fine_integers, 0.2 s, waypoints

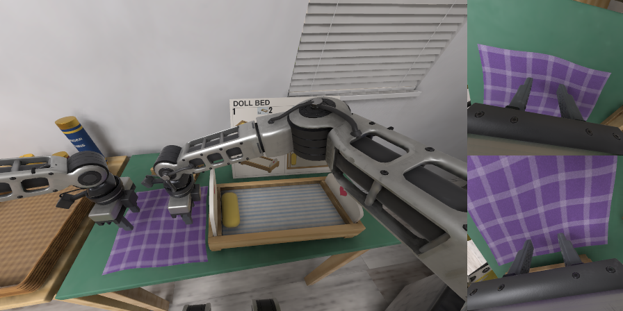R 376 114 38, 0 0 -100, 100 4 0, 45. L 368 283 39, 0 0 -100, 100 5 0, 45. Base. Camera 124 -5 481, 75 -4 -66, -6 -100 0
37627,11448,3835,-21719,-22660,-41,4468,36821,28312,3852,21671,22675,29,4462,0,0,0

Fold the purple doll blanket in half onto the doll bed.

37625,11438,3619,-21736,-22637,-32,4468,36821,28310,3563,21671,22673,27,4461,1,2,1
